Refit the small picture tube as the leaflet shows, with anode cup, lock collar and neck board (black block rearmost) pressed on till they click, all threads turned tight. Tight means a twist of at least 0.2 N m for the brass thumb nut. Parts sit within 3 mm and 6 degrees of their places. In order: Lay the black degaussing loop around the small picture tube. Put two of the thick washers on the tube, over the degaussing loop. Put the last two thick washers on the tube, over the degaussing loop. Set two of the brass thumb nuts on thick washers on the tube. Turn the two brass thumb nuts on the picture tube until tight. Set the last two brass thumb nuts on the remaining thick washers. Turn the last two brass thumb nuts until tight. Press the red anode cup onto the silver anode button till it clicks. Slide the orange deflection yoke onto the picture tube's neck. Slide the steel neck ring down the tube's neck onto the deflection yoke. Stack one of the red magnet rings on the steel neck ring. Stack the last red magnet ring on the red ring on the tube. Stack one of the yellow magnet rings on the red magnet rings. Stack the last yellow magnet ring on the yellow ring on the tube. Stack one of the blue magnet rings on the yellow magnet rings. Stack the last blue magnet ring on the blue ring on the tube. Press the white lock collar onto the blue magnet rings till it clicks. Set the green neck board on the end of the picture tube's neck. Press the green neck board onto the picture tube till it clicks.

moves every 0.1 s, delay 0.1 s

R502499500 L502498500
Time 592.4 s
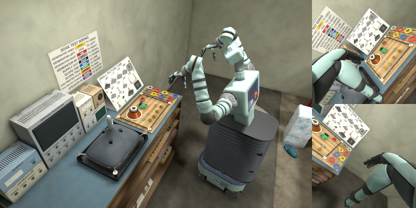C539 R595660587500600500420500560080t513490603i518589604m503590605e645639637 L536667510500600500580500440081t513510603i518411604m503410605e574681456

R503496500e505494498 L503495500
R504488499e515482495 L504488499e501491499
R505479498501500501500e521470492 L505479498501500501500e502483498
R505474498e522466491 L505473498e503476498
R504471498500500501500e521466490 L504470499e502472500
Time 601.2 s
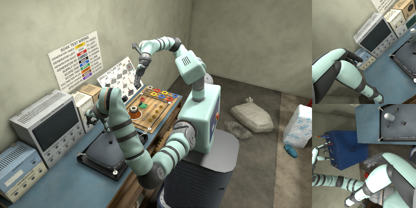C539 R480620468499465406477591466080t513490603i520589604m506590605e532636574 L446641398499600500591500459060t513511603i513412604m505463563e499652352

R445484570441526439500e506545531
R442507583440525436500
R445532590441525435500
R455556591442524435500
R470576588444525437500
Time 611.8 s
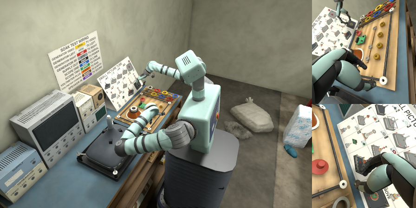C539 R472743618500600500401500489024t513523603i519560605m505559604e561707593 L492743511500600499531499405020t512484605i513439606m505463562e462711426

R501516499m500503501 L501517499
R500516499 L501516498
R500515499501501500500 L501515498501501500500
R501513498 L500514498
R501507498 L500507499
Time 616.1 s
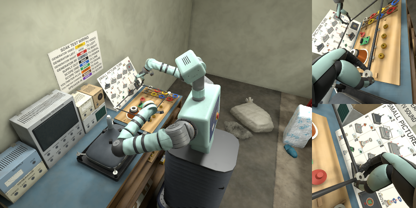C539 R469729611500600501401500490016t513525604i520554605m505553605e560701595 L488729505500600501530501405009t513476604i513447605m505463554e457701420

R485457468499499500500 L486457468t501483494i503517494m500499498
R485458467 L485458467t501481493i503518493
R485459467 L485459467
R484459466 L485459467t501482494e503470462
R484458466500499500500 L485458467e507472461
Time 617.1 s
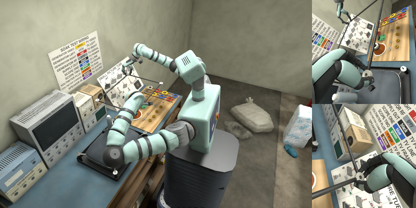C539 R450686575500600500401500488016t513525604i520554605m505553605e536678589 L471686469500600501532501405009t513476604i513447605m505462552e464668379

R479483455 L478483455
R478492452 L477493453e540494456
R480500454e472500475 L478501454e542496462
R481506456 L480506456e533509471
R483518459 L482517460e519534480
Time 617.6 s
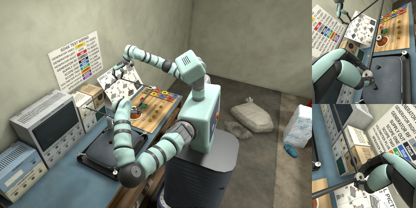C539 R438683550500600500401500488016t513525604i520553605m505553605e521675577 L460683445500600501532501405009t513476604i513448605m505462552e485666357

R484528463 L483528463e514545486
R486536466 L485536466e517547487
R489541470 L488540470
R490542472 L489541472t500480493
R491543473 L490542473
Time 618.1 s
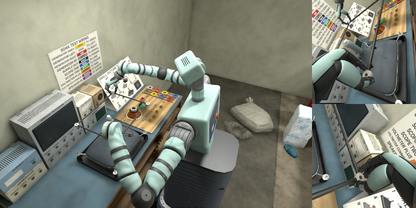C539 R430703532500600500401500488016t513525604i520553605m505553605e514685567 L451703427500600501532501405009t513476604i513448605m505462552e494692351

R491545475 L491544475
R492547478t499519493i499490497 L492546478e519540505
R495550485 L494548484e518541509
R499551492 L497550492
R501544498 L500543498
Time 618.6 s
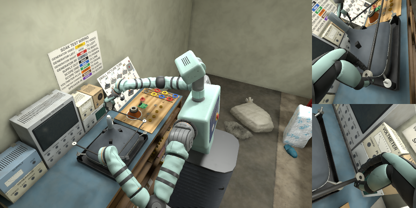C539 R425730522500600500401500488016t512525604i520554605m505553605e513698559 L447730416500600501532500405009t513476604i513448605m505462552e505714353

R502532500 L502532500
R503519501 L502518500
hold
hold
hold
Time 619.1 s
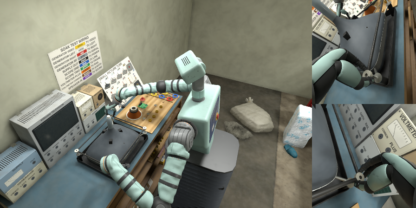C539 R425739522500600500401500488016t512525604i520554605m505553605e514703558 L447739416500600500532500405009t513476604i513448605m505462552e509720356

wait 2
R502499502 L501498502
R502499503 L502498502
R502499502
R502498501501499500500
hold
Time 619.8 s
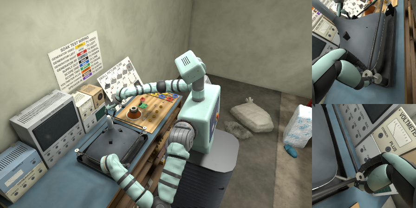C539 R425740522500600500401500488016t513525604i520554605m505553605e515703559 L447739417500600500532500405009t513476604i513447605m505462552e509720356

R502498500
R502501500 L502501500t499481493
R502505501 L503506501e503509505
R501508501 L503509501
R501508501 L502509501
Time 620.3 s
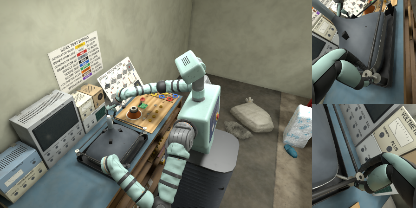C539 R426741522500600501401500488016t513525604i520554605m505553605e515704558 L447741417500600500532500405009t513476604i513447605m505462552e510722357

R502507501 L502508500
R502507501 L502507501
R502507501500500500500 L502507501
R502507500 L501506500
R501505500 L501505500
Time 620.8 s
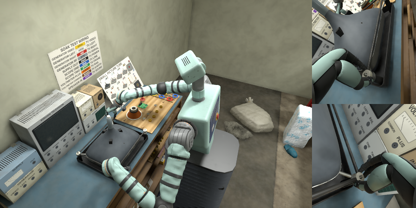C539 R426747523500600501401500488016t513525604i520554605m505553605e516707558 L448747417500600500532500405008t513475604i513447605m505462552e512725359

hold
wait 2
R502499500500500500500t499510497i499494498m500496498 Lt500490497i502510497
Rt500501500i500499500m500499500 Lt500499500i500501500
Rt500499500i500501500m500501500 Lt500501500i500499500
Rt500499500i500502500m500502500 Lt500501500i500499500
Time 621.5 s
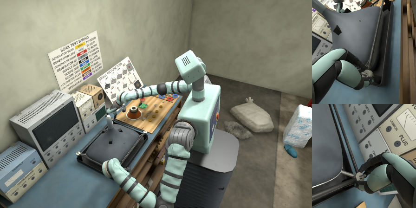C539 R426748522500600501401500488019t513522604i520555605m505554604e516707557 L448748417500600500532500405012t513478604i513445605m505462552e512726359

Rt500499500i500503500m500503500 Lt500501500i500498500
Rt500498500i500503500m500503500 Lt500502500i500498500
Rt500494500i500506500m500508501 Lt500506500i500493500m500501503
R501498501m500509501 Li500494500m500501505
Rt500496500m500505501 Lt500504500
Lm500500505
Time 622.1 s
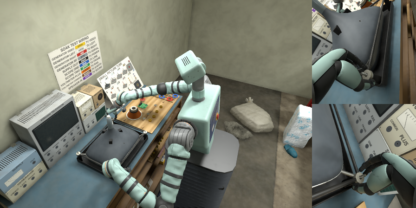C539 R425748523500600501401500488032t513517604i520561605m505563605e516707557 L447748417500600500532500405020t513483604i513438605m505463556e512726359

R502494500 L502495500m500500505
R502487500 L501487500m500500505
R501479500 L501478500
R501471500 L501471501e489485493
R502470501 L501471501e489485494
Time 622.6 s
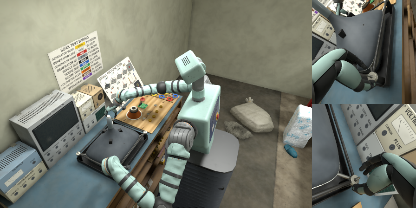C539 R426740522500600501401500488033t513517604i520562605m505562605e515704559 L447740417500600500532500405021t513484604i513438605m505463562e509721356

R501475501 L502476500e491487495
R501484500 L502484500
L501492501
R502497501
hold
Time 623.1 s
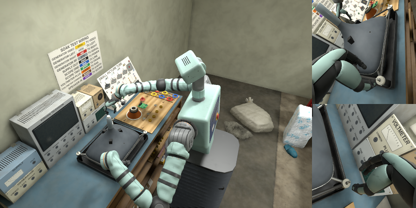C539 R425733522500600501401500488033t513517604i520562605m505562605e514700559 L448733417500600500532500405021t513484604i513438605m505463562e507716354

hold
Li500499500
Lt500505501i501493501m499500508
Lt500515501i503484501m499494525
Lt500523500i503479500m499471539
R501498500 Lt500522498i505481498m500453534
Li503488498m501455520
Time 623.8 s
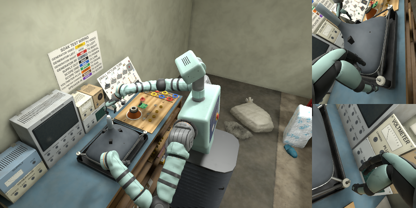C539 R426733523500600501401500488033t513517604i520562605m505562605e514700559 L448733417500600500532500405053t513500605i515419606m504451595e507717354

Li504494498m501470504
Lm501486499
Li502499500m500494499
Lt500501500
Rt500498501i499503501m500498499
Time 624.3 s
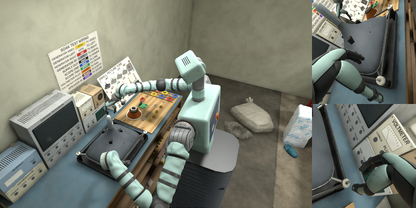C539 R425733522500600501401500488033t513517604i520562605m505562605e514700559 L448733417500600500532500405081t513510603i520410604m505411605e507717354

Rt500491501i498511501m499487491
Rt500482501i496520501m499479478
Rt500477499i494523498m500477465
Rt500481498i495517497m500487467
Ri497509497m500495481
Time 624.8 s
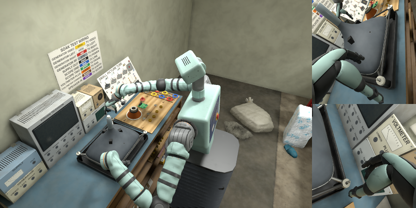C539 R425733522500600501401500488051t513497605i516584606m504539578e514700559 L448733417500600500532500405081t513511603i520411604m505410605e507717354

Ri498503499m501498493
Rt500498499m501500496
R502498501t500504501i499498501 Lt500498500i500502500m500502500
R510493506t500510501i499492501 L504496507500503500500t500493501i500507501m500508500
R520487513t500515501i499489501 L507493516500507500500t500488501i500512501m500513500
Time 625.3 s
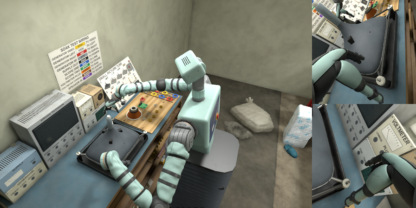C539 R426733523500600501401500488057t513492604i513587605m505537563e515700561 L448733417500600500531500405081t513509603i520412605m505411605e506716354

R529481520500499500500t500513500i500488500 L511494525500511500500t500485501i500514501m500513501
R536476525t500511500i500488500 L514495533500514500500t500487500i500512500m500513500
R540474528499498499500t500512500i500488500 L516496539500516500500t500488500i500511500m500512500e475502515
R541473528499498499500t500513500i500488500 L518497543501515500500t500488500i500511500m500512500e473505520
R540474528t500504500i500494500 L520498545501512500500t500496500i500505500m500506500e473506522
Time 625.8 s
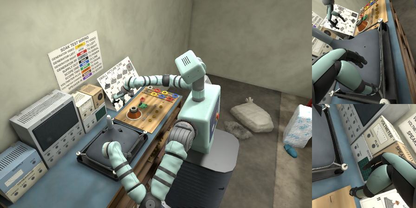C539 R443721535499600500401499486028t513511605i513568605m505537562e528698579 L454731434500600499508499400048t513491604i520431605m505431605e494715360

R541476528500499499500t500506499i500494499m500500499 L521498545500509500500t500493499e474506524
R541477529500498499500t500499500i500497500m499500500 L523497545501505500500t500499500i500504500m500503500e476507527
R543480531500498499500t500503500i500496500 L524497545501502500500t500497500i500505500m500505500e477509529
R543484532t500502500 L524498544t500497501e477510533
R542488533500498499500t501511498i501490498m500500498 L523498544t500493499i500503499m500503499e478509536
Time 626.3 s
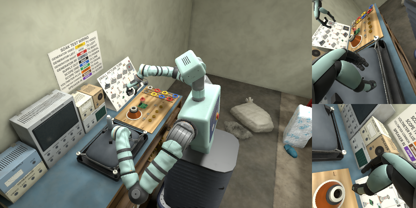C539 R463711549499600501401499484020t513516604i513561605m505537562e544693592 L464731456500600499496499400035t513485604i520438606m505437605e483718372

R543493533t500502500i500499500m501500500 L522498545501498500500t500499500i500501500m500501500e479508540
R543497534499498499500t500506499i500494499 L521497546501497500500t500499500e480508544
R542501535499498499500t499497501i499504501 L519496546501495500500e482507548
R542505535500498499500m500500501e557487505 L517495546501493500500e484504550
R541510534500498500500 L513494547501489500500e487501552
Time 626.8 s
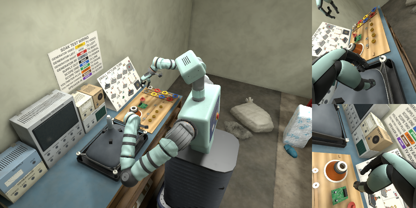C539 R488709569499600500402499480012t513522604i513557605m506537562e580686601 L476730483500600499502499400029t513481605i520440606m505440605e470721400

R539514533t500498500 L509494546501486500500e490499552
R538518533500499500500 L506496543501484501500e494498549
R536521533500498499500 L503499541501483501500e498498546
R534524532501498499500e534518488 L502502540501483500500e503500543
R533527532501498500500 L502506540501483500500e508502542
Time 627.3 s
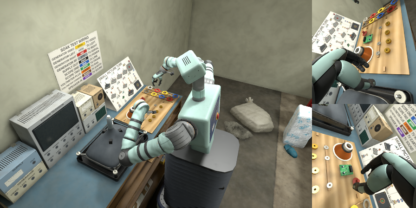C539 R508719588498600499403498477016t513520604i513559605m505537562e605688596 L480729508500600499529499404029t513481605i520440606m505440605e467720426

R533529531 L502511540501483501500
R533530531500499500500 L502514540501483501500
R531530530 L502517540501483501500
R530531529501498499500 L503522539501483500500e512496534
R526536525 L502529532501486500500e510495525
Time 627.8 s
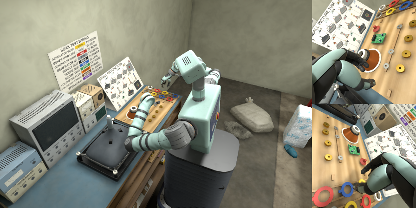C539 R525736605497600499403497474016t513519604i513559605m505537562e617701588 L481738530500600499557499418029t513481605i520440606m505440605e473720447

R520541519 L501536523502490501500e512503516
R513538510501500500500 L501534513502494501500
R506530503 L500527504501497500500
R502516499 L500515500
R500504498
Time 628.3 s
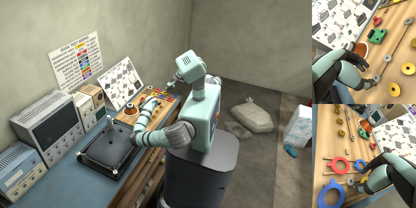C539 R533755612497600499404497473016t513519604i513559605m505537562e617711583 L481755540500600499568499427029t513481605i520440606m505440605e478722451

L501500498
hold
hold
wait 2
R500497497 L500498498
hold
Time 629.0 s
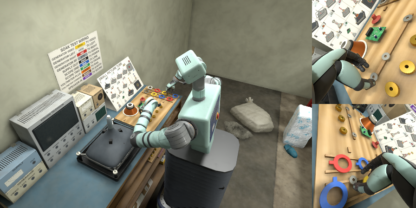C539 R532756612497600499404497473016t513519604i513559605m505537562e617711583 L481755540500600500568500427029t513481605i520440606m505440605e478722450

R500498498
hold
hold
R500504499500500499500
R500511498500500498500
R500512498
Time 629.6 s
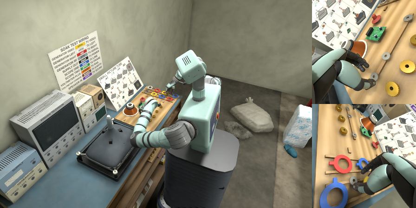C539 R532757612498600499404498473016t513519604i513559605m505537562e617712583 L481755539500600500568500427029t513481605i520440606m505440605e478722450

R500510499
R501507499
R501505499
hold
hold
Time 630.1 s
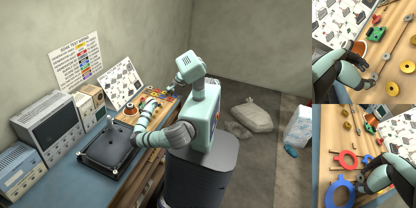C539 R532762612499600499404499473016t513519604i513559605m505537562e615715582 L481755539500600500568500427029t513481605i520440606m505440605e478722450

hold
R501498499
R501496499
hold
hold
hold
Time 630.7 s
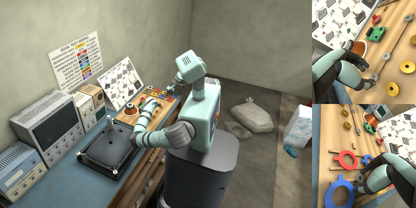C539 R532762612499600499404499473016t513519604i513559605m505537562e616714582 L481755540500600500568500427029t513481605i520440606m505440605e478722450

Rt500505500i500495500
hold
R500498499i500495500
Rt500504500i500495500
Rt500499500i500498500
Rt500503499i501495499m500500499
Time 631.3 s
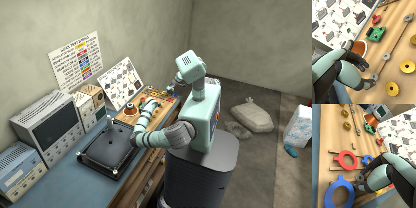C539 R532762612499600499404499473009t513524605i512554606m505537562e616714582 L481755539500600500568500427029t513481605i520440606m505440605e478722450

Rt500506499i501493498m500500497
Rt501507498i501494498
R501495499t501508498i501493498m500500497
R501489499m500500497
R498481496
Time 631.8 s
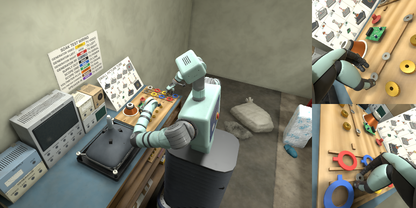C539 R532760612499600499404499473008t513524604i513553605m506537559e616713582 L481755539500600500568500427029t513481605i520440606m505440605e478722450

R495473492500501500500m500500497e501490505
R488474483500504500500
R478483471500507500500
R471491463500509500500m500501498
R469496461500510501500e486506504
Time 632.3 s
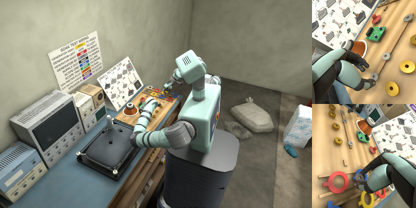C539 R523751600500600500402500482008t513524604i513553605m506537555e615709585 L481755539500600500568500427029t513481605i520440606m505440605e478722450

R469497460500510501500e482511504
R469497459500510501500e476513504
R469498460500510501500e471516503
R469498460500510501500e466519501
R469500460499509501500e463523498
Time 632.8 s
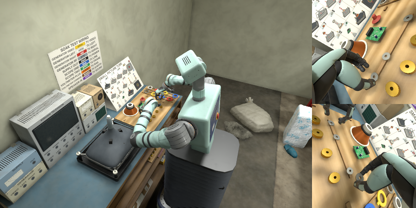C539 R506750579499600501400499502008t513524604i513553605m506538554e602716587 L481755539500600500568500427029t513481605i520440606m505440605e478722450

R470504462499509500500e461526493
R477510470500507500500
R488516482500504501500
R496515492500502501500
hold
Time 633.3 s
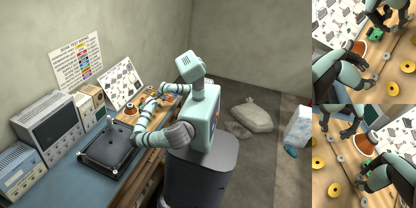C539 R495756567499600500401499512008t513524604i513553605m506538554e589726583 L481755539500600500568500427029t513481605i520440606m505440605e478722450

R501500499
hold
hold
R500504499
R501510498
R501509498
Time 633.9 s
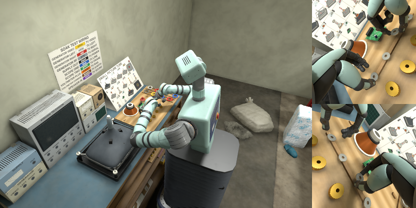C539 R495759567499600500401499513008t513524604i513553605m506538554e590728581 L481755539500600500568500427029t513481605i520440606m505440605e478722450

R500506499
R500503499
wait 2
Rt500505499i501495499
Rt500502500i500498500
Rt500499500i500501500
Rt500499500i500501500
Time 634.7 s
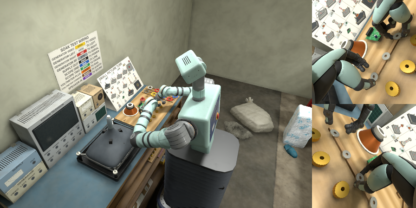C539 R495762566499600500401499512010t513523604i513554606m506538554e590729580 L481755539500600500568500427029t513481605i520440606m505440605e478722450

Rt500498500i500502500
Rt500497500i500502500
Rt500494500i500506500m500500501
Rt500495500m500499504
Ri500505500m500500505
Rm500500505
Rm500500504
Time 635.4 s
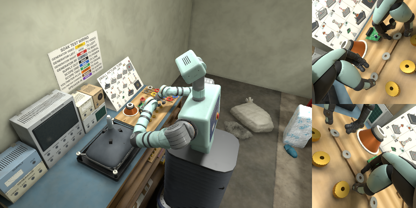C539 R495762566499600500401499512019t513517604i513561606m506537559e590729580 L481755539500600500568500427029t513481605i520440606m505440605e478722450

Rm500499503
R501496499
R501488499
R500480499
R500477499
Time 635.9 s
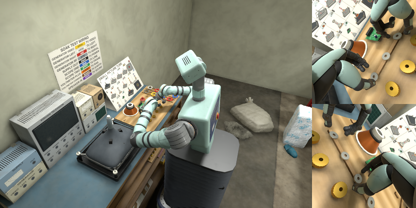C539 R496759566499600500401499512019t513517604i513562606m506536562e590728581 L481755539500600500568500427029t513481605i520440606m505440605e478722450

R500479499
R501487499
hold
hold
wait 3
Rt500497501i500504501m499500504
